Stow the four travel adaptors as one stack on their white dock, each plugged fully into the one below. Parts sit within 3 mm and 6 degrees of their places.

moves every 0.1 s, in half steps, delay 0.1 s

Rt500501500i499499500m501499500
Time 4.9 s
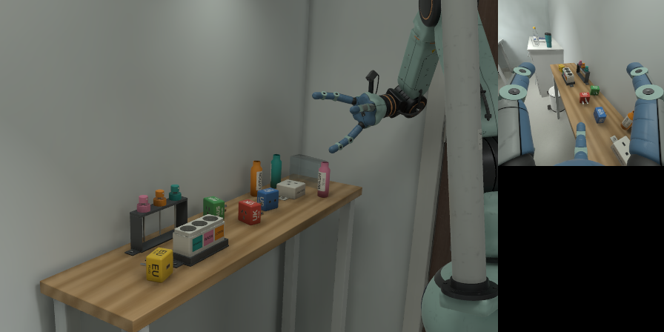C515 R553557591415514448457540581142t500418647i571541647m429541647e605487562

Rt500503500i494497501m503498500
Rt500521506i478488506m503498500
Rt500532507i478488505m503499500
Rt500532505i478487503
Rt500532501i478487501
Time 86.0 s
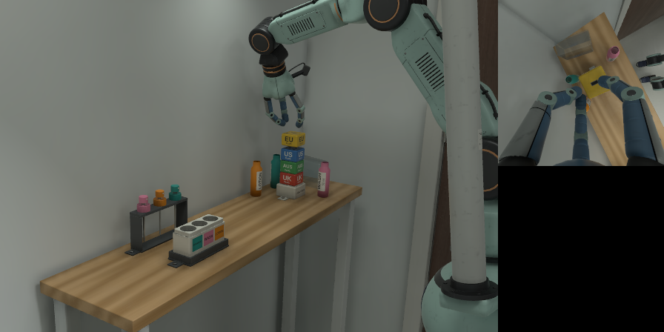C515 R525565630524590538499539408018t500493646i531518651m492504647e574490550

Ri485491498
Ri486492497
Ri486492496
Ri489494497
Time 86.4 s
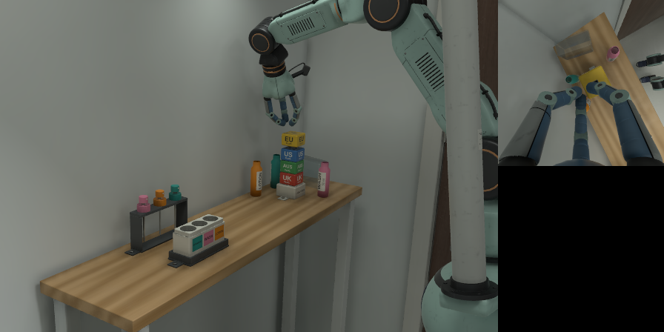C515 R525565630524590538499539408005t500493646i514508648m492504647e574490550

hold
Ri497498499
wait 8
R517508495
R533516488
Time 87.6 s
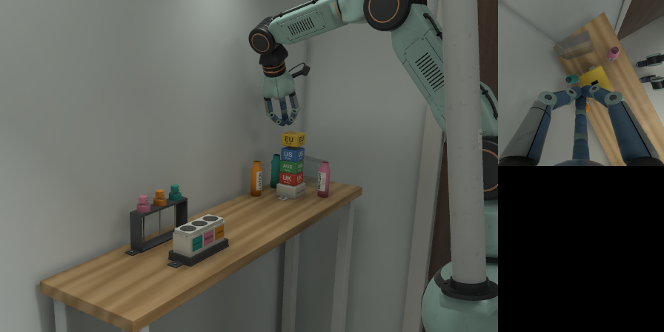C515 R525565630524590538499539408000t500493646i508504647m492504647e574490550

R531522490
R520526495
R509528497
R503526500
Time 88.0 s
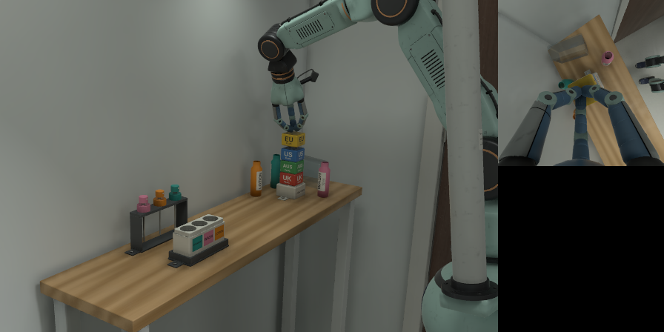C515 R531569628524590538499539408000t500493646i508504647m492504647e577488548

R501528501m502500499
R503534506499500499500i496500498m502502500
R504536507i494501497m503504501
R505540506i493502498m502506503
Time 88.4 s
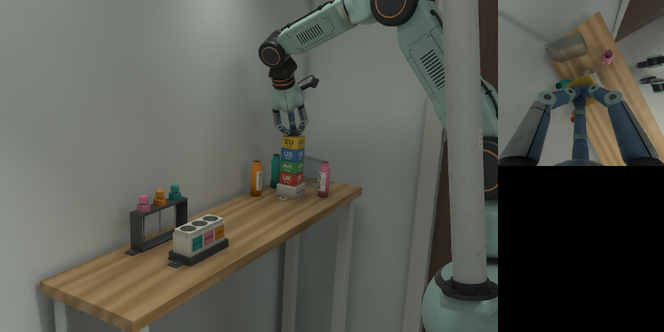C515 R531572628523589538499539408000t500491647i507502645m495501644e576488549

R504540507i491505499m503509504
Ri490508500m503513504
Ri488511501m502517505
R505538509
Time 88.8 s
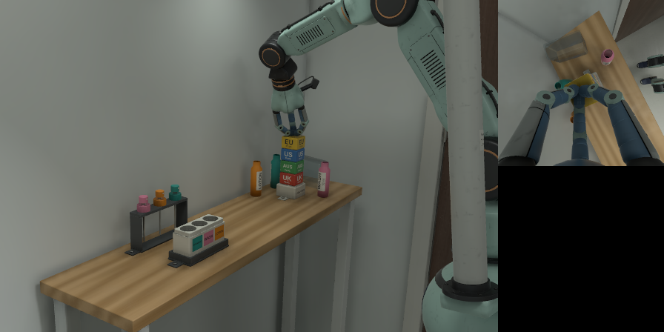C515 R531573627523589539499540408000t500488648i507500644m497499643e576488549

R504530507
R503520509
R504512507
R501506504i500501499m499502500
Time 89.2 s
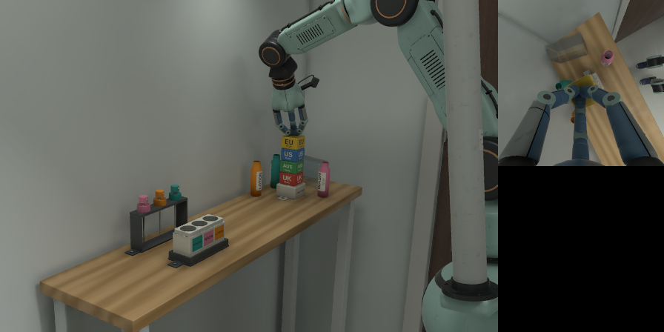C515 R531572628524589538499539408000t500490648i505503646m495502646e576488549

R501502501
R501494501
R501480501i499499499
R500470500
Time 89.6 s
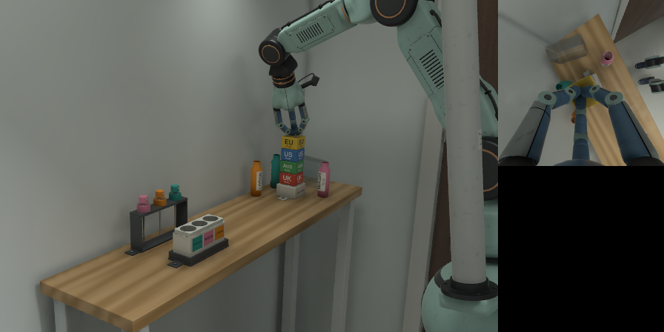C515 R531570628524590537499539408000t500491647i507505646m493504646e577488549

R499466499
R497466500
R500478500
hold
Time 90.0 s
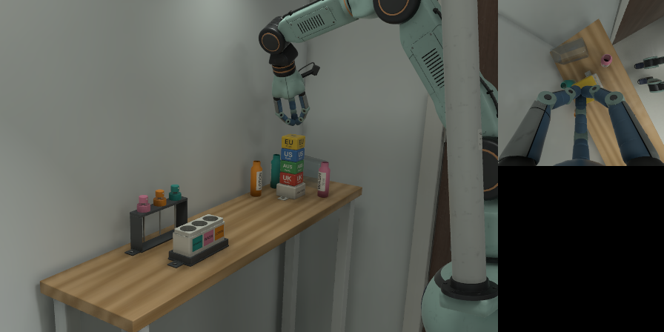C515 R531563628524590537499539408000t500491647i507505646m493504646e578487547

hold
hold
R500474497t500488500i511506501m489507501
R503448489t500482499i521512500m479513500
R510432466t500471500i530517500m470517500
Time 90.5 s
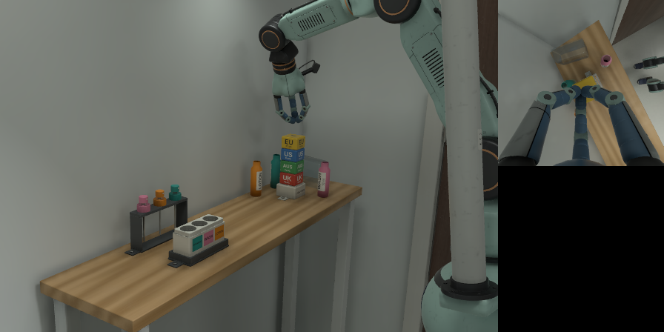C515 R531561628524590537499539408004t500490647i509505646m492505646e578486547

R517428448t500466500i533519500m466519500
R525430438t500459500i534520500m465520500
R526438440t500458500i534520500m465520500
R524452450t500470499i526515499m475515499
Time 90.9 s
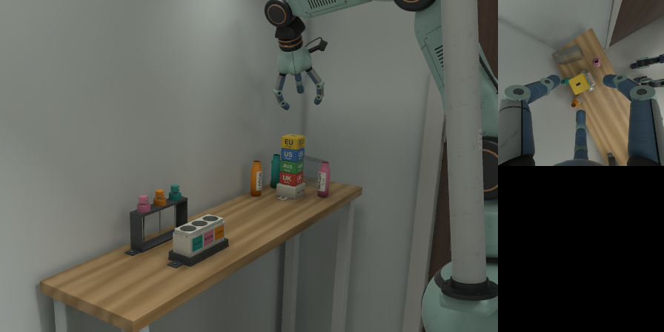C515 R535546618524589538499539408088t500449648i545526648m454526647e585480538

R518468464t500483499
R510484482t500495499m495503499
R503494494
hold
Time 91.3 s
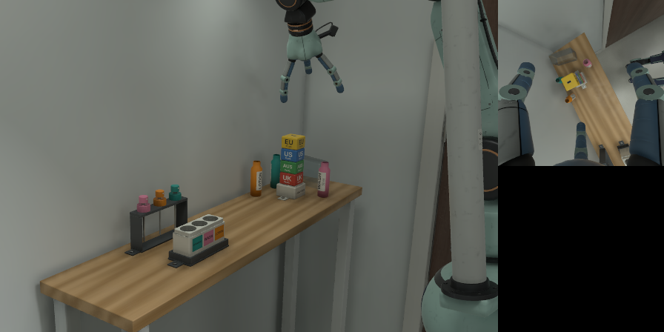C515 R539538610524589538499539408142t500418647i571541647m430541647e592476532

hold
hold
hold
hold
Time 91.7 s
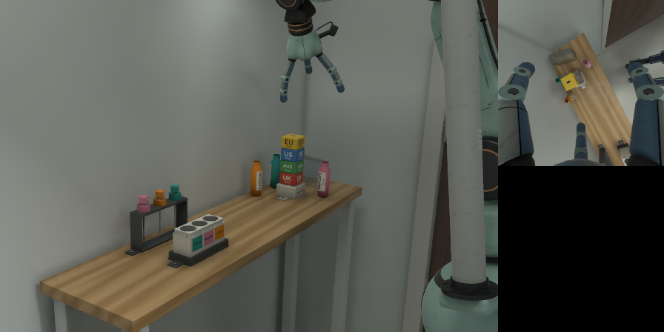C515 R539538610524590537499539408142t500418646i571542646m429541646e592476532

hold
hold
hold
hold
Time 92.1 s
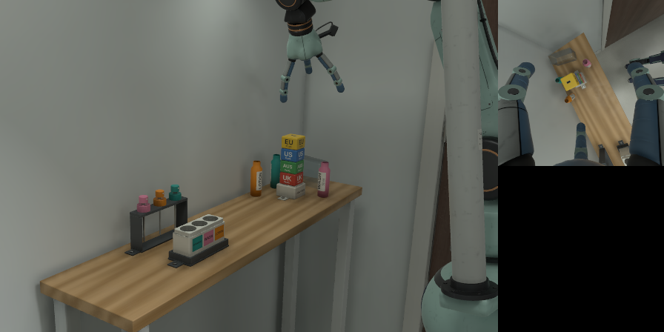C515 R539538610524590537499539408142t500418646i571542646m429541646e591476532

hold
hold
hold
hold
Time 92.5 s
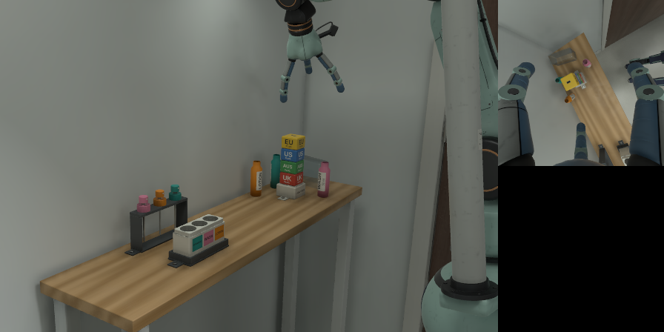C515 R539538610524590537499539408142t500418646i571542646m429541646e591476532

done
